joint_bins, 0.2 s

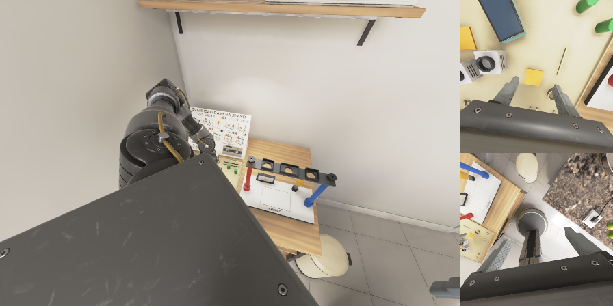R joints 128 28 -92 137 -74 35 -156, 351 -160 536, 0 0 -100, 0 -100 0, 110. L joints 63 75 -125 107 -31 -21 -26, 251 509 75, -1 0 -100, 66 -75 -1, 68. Torso joints 920. Base. Head 58 49. Camera 92 66 833, 35 56 -75, 85 -53 0

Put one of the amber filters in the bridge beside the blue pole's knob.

128 128 128 128 128 128 128 255 108 124 136 121 141 127 129 159 127 128 128 128 128 128
